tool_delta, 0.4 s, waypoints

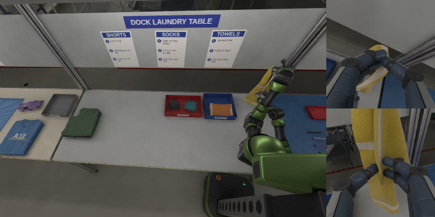R 773 975 780, 31 17 93, 95 0 -32, 5, tips 0 -11 146, 12 11 147, -12 11 147. L 789 766 833, 12 54 83, 94 -34 9, 0, tips 0 5 145, 12 1 144, -12 -8 146. Base. Camera 1248, -4 83 55, 100 5 0

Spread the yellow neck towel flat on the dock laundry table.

R500500500500500500495t500508500i500491500m500491500 L500500500t500475485i500513493m500521490 B500500500
